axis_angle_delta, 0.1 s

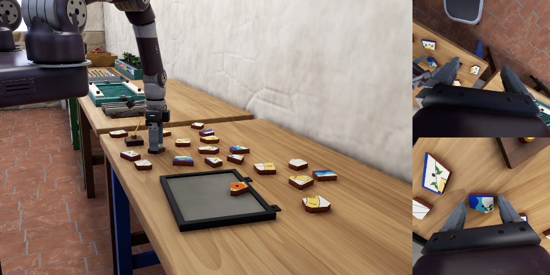R 446 -13 29, 0 0 -100, 75 66 0, 71. L 297 240 238, -1 0 -100, 0 100 0, 94. Base. Camera -313 -1026 431, 67 68 -29, 72 -70 1

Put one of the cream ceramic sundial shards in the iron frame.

right position: 0.0 0.0 0.1
left position: 0.0 0.0 0.0
